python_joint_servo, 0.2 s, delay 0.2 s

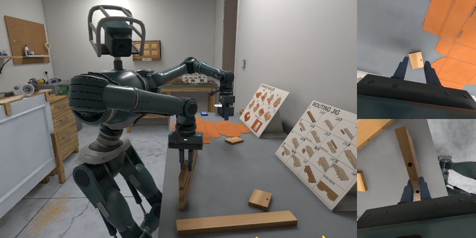R joints 113 50 -118 114 -82 76 -39, 415 -220 102, 1 -2 -100, -99 -16 -1, 15. L joints 122 52 -124 99 -72 79 63, 470 289 151, 1 -1 -100, -40 92 -1, 40. Torso joints 357. Base. Camera 632 -898 472, -32 91 -27, 94 33 -2
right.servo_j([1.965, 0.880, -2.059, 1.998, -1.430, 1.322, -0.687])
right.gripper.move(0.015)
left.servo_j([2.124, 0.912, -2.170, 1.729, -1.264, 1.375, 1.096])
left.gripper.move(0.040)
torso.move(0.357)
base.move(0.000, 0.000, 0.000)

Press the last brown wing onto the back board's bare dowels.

right.servo_j([1.955, 0.878, -2.063, 1.995, -1.439, 1.314, -0.687])
right.gripper.move(0.000)
left.servo_j([2.123, 0.910, -2.169, 1.727, -1.264, 1.375, 1.095])
